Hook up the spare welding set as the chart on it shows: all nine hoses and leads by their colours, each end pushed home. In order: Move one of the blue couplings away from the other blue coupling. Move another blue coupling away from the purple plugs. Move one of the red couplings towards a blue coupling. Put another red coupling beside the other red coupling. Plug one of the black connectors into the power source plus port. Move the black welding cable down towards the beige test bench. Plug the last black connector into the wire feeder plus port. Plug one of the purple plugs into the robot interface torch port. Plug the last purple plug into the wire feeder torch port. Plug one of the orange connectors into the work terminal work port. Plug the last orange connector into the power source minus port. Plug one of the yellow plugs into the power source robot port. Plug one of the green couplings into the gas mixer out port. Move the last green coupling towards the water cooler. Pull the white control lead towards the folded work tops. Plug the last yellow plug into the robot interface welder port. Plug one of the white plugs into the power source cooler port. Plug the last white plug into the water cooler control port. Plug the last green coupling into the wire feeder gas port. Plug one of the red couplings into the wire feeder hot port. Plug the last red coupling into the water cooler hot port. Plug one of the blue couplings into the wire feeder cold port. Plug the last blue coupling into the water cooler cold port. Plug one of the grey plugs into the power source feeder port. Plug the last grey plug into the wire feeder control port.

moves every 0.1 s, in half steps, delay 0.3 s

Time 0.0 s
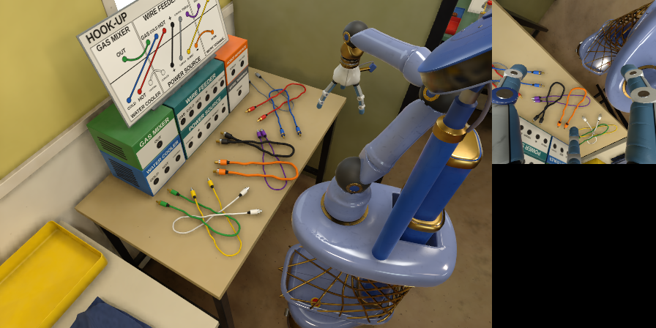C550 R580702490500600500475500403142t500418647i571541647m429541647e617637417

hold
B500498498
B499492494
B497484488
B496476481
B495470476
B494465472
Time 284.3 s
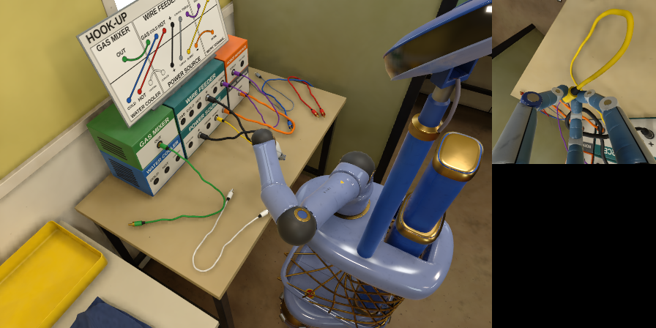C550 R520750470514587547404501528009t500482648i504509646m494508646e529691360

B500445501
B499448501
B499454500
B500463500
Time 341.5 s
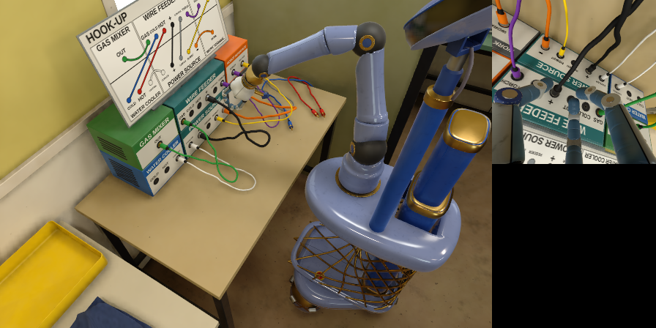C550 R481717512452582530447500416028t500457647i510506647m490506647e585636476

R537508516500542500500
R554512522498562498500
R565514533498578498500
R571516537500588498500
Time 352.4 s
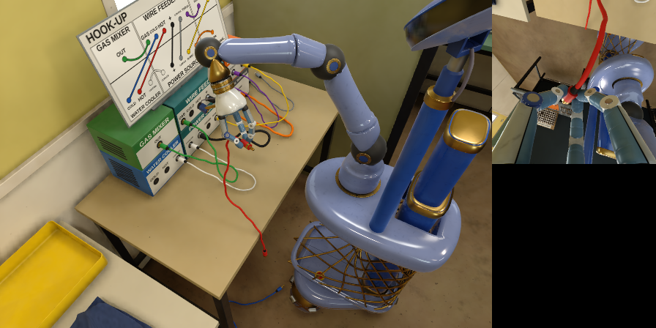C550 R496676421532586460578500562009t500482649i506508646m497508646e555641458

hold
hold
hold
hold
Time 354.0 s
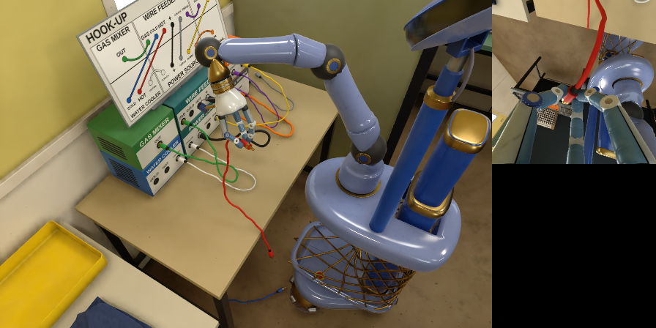C550 R496676421532586460578500562009t500482649i507508646m497508646e555641458

hold
hold
hold
hold
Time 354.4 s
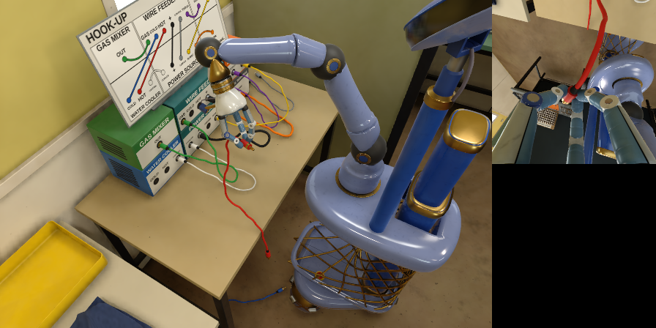C550 R496676421532586460578500562009t500482649i507508646m497508646e555641458

hold
hold
hold
hold
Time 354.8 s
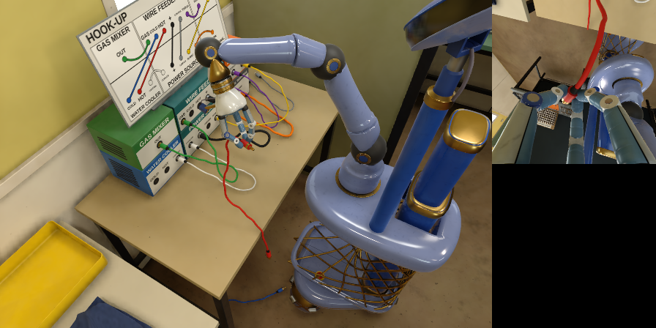C550 R496676421532586460578500562009t500482649i507508646m497508646e555641458

hold
hold
hold
hold
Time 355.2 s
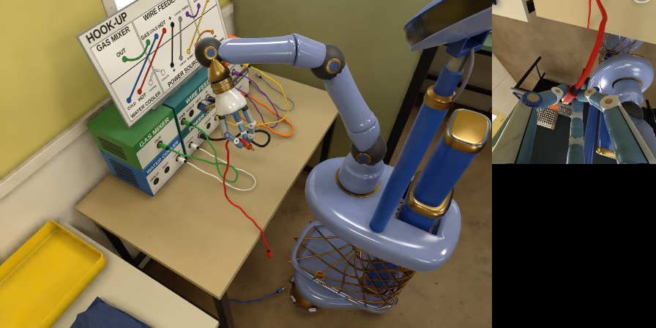C550 R496676421532586460578500562009t500482649i507508646m497508646e555641458

Rt500537477i467470459
hold
R500496500
R500482500e500484504
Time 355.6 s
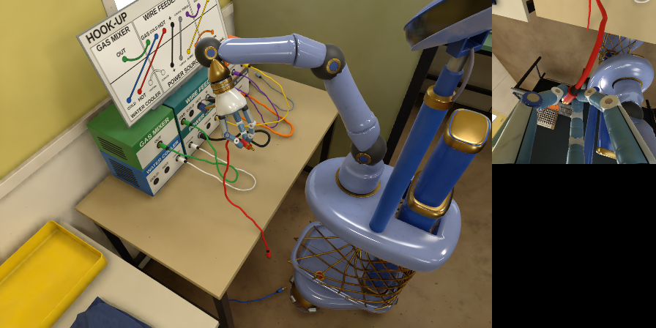C550 R496676421532586460578500562009t500482649i507508646m497508646e555641458

R500466500e500466504
R500454502e500456500
R500446500e498458498
R500450500e498458498
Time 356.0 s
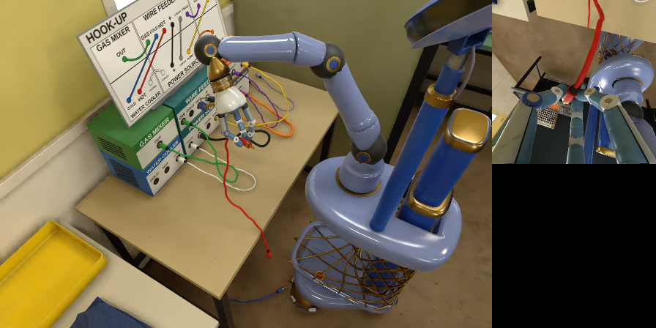C550 R496674421532586459578500562008t500481649i507507646m497508646e554640459

R500458500e500458500
R500460500e502458500
R500468502e504456502
R500484502e504470502
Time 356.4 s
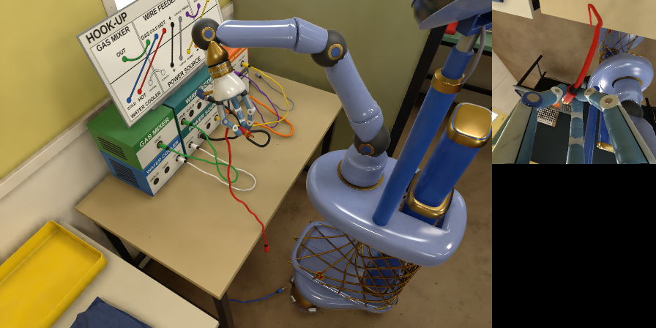C550 R496663421532586460578500562008t500481649i507507646m497508646e554630458

hold
hold
hold
hold
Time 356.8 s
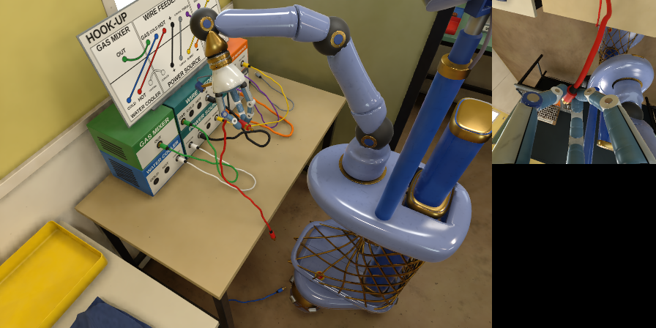C550 R496658421532586459578500562008t500481649i507507646m497508646e554622459

hold
hold
hold
hold
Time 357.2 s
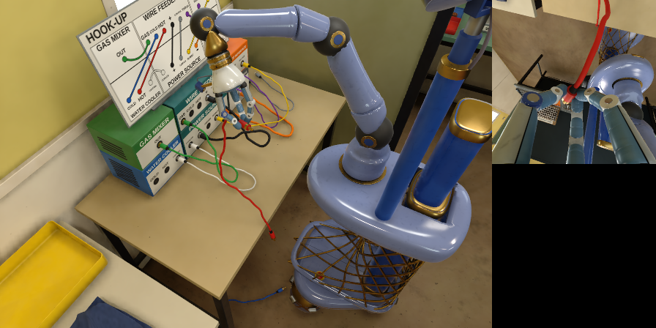C550 R496658421532586460578500562008t500481649i507507646m497508646e554622459

hold
hold
R512490481506498505500
R524482462511494509500
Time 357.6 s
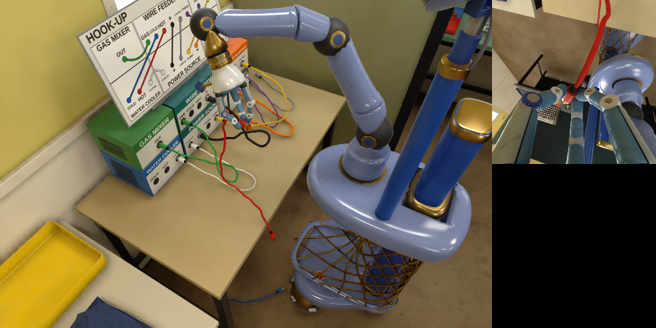C550 R496658421532586460578500562008t500481649i507507646m497508646e554622459

R531476449515490514500
R532476447517490514500
R532476447517490514500
R532474447514490516500
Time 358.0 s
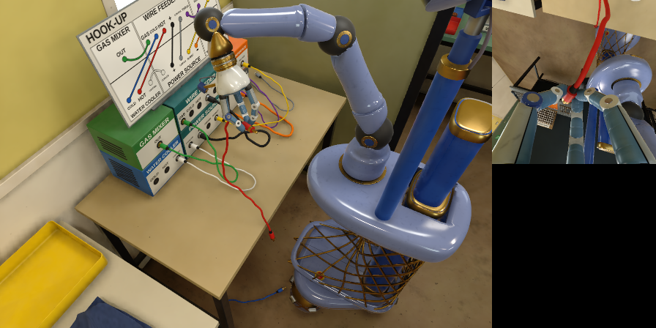C550 R500656416530589465576500565008t500481649i507507646m497508646e557620456

R532474447514490516500
R534476447512492515500
R532476447512490515500
R531474449514490516500
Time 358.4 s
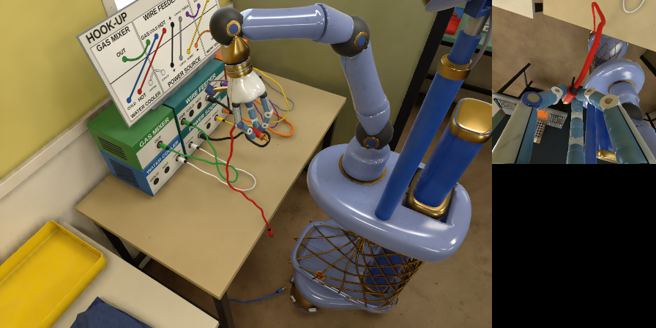C550 R506651404522595478571500570008t500481649i507507646m497508645e564616448

R529476451513492513500
R526482459509492511500
R516488478505496509500
hold
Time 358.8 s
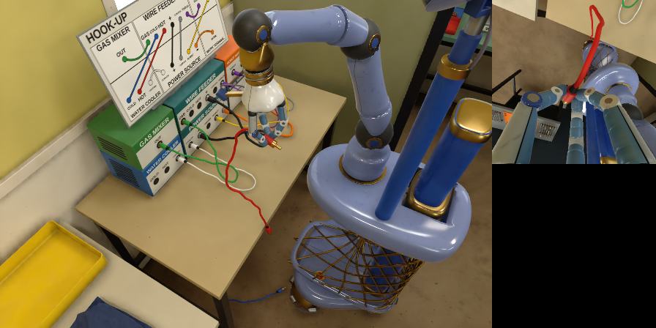C550 R513646393512599490566500575008t500481649i507506646m497508645e568614442

R500498500500500500500
hold
hold
hold
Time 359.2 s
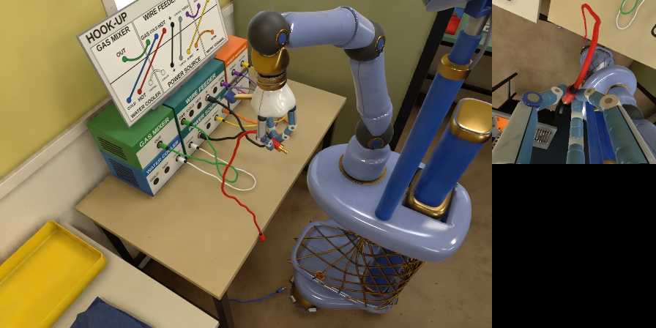C550 R516644389507600493564500577008t500481649i507506646m497508645e570614439

hold
R500500500
hold
hold
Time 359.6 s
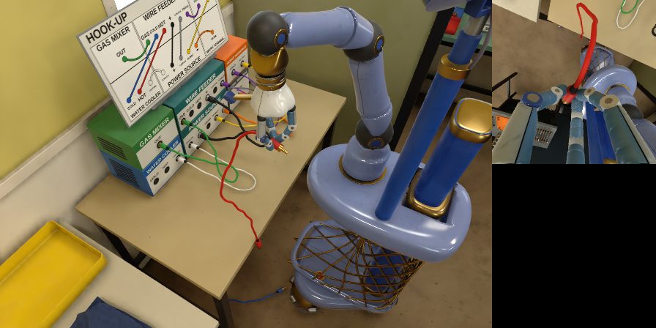C550 R515644389508599493564500577008t500481649i507506646m497508645e569614439

hold
hold
hold
hold
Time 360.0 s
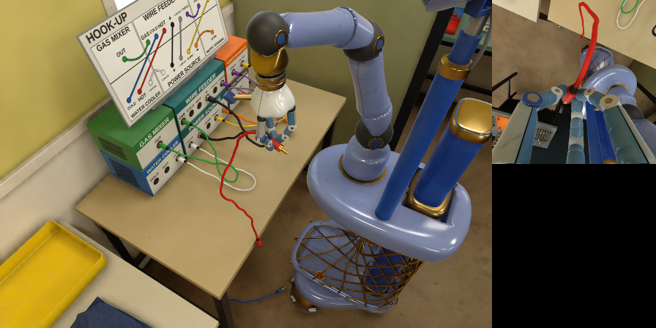C550 R515644389508599493564500577008t500481649i507506646m497508645e569614439

hold
hold
hold
hold
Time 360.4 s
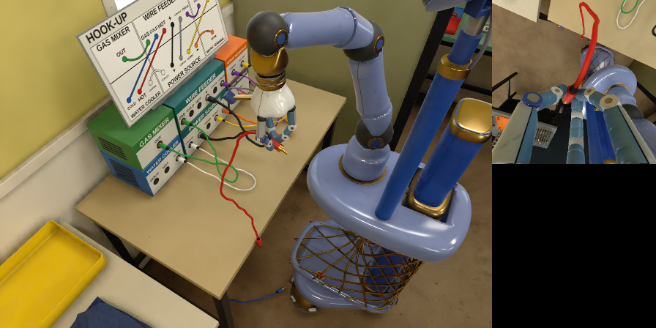C550 R515644389508599493564500577008t500481649i507506646m497508645e569614439

hold
hold
R502482502501486514500
R506462505499470528500
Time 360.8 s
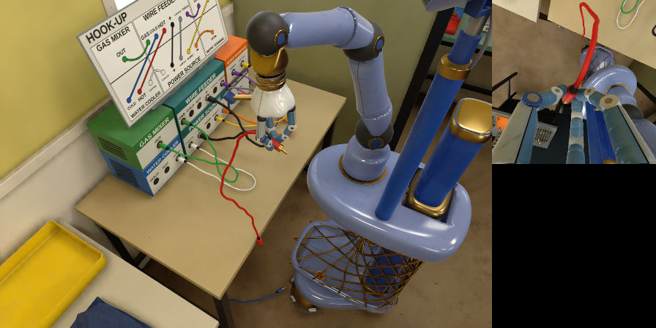C550 R515644389508599493564500577008t500481649i507506646m497508645e569614439

R511450509496460536500
R507446511494454540500
R503450512494450538500
R498454516499444532500i466472458m531476465
